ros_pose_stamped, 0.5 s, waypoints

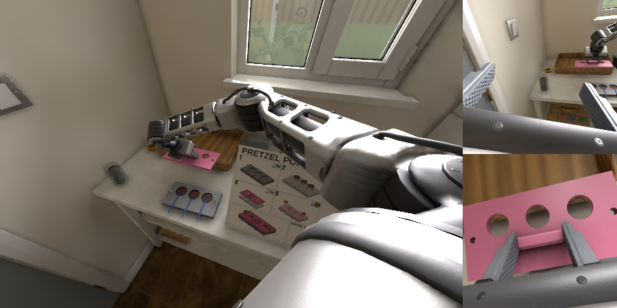R 600 -190 141, 31 -43 -85, -81 -58 0, 55. L 339 423 423, 77 -63 -7, -61 -71 -35, 110. Base. Head -36 42. Camera 108 -49 575, 60 -44 -67, -59 -81 0
right_pose: {position: {x: 0.5996, y: -0.1900, z: 0.1405}, orientation: {x: 0.855, y: -0.440, z: 0.243, w: 0.124}}
right_gripper: {position: 0.0554}
left_pose: {position: {x: 0.3394, y: 0.4232, z: 0.4231}, orientation: {x: 0.634, y: -0.365, z: 0.673, w: 0.110}}
left_gripper: {position: 0.1100}
base: {forward: 0.0000, left: 0.0000, turn_left: 0.000}
head: {pan: -0.630, tilt: 0.733}

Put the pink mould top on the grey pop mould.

right_pose: {position: {x: 0.4983, y: -0.1183, z: 0.0965}, orientation: {x: 0.853, y: -0.416, z: 0.282, w: 0.138}}
right_gripper: {position: 0.0454}
left_pose: {position: {x: 0.3391, y: 0.4231, z: 0.4233}, orientation: {x: 0.634, y: -0.365, z: 0.673, w: 0.110}}
head: {pan: -0.629, tilt: 0.733}
